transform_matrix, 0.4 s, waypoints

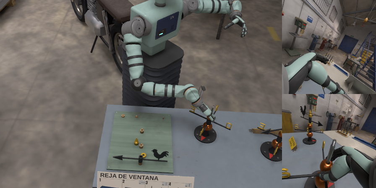R 576 -113 913, 14 50 -86, 96 -27 0, 37, tips 13 15 105, 20 64 105, 5 65 106. L 452 119 1322, 13 -94 -31, -99 -13 -3, 81, tips 13 10 103, 18 -89 104, 3 -89 105. Base. Camera 1112 -1195 2124, -52 51 -68, 67 74 4
right matrix: 0.235 0.962 0.139 0.576 0.822 -0.273 0.500 -0.113 0.519 -0.003 -0.855 0.913; gripper: 0.037; thumb: 0.013 0.015 0.105; index: 0.020 0.064 0.105; middle: 0.005 0.065 0.106
left matrix: 0.015 -0.991 0.132 0.452 -0.307 -0.130 -0.943 0.119 0.952 -0.026 -0.306 1.322; gripper: 0.081; thumb: 0.013 0.010 0.103; index: 0.018 -0.089 0.104; middle: 0.003 -0.089 0.105
base: 0.000 0.000 0.000

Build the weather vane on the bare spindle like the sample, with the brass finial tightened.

right matrix: 0.235 0.962 0.139 0.576 0.822 -0.273 0.499 -0.115 0.518 -0.003 -0.855 0.915; gripper: 0.044; thumb: 0.013 0.010 0.105; index: 0.020 0.068 0.105; middle: 0.005 0.068 0.106
left matrix: 0.014 -0.991 0.132 0.452 -0.308 -0.130 -0.942 0.119 0.951 -0.028 -0.307 1.322
